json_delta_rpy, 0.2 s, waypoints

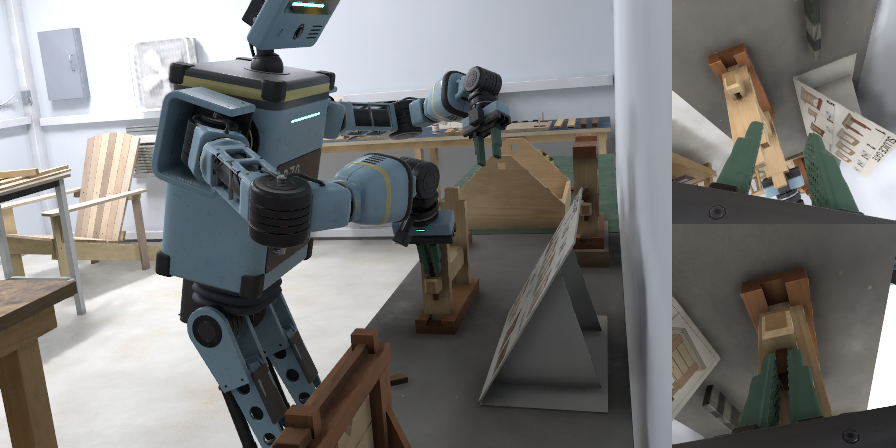R 409 -130 136, 1 39 -92, -100 3 0, 9. L 477 241 293, 12 -61 -78, 83 -37 42, 36. Base. Camera 739 -1561 561, -33 92 -22, 94 32 -9

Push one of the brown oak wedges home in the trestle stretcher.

{"right": {"position": {"x": 0.0, "y": 0.1, "z": 3.1}, "rotation": {"roll": -0.7, "pitch": 0.1, "yaw": 0.0}, "grip": 0.00}, "left": {"position": {"x": 0.3, "y": 0.2, "z": 0.6}}, "base": {"forward": 0.0, "left": -0.1, "turn_left": 0.0}}
